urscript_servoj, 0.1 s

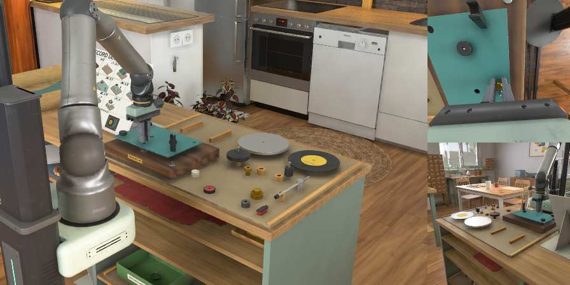R joints -54 31 -31 110 22 45 102, 457 239 92, 0 0 -100, -100 0 0, 13. Torso joints 507. Base. Camera -681 -1052 784, 70 60 -38, 66 -75 1
servoj([-0.9503, 0.5424, -0.5367, 1.9199, 0.3780, 0.7817, 1.7754])
rq_move(225)
set_torso([0.507])
set_base([0.000, 0.000, 0.0000])

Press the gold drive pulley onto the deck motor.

servoj([-0.9470, 0.5440, -0.5336, 1.9210, 0.3823, 0.7772, 1.7719])
rq_move(239)
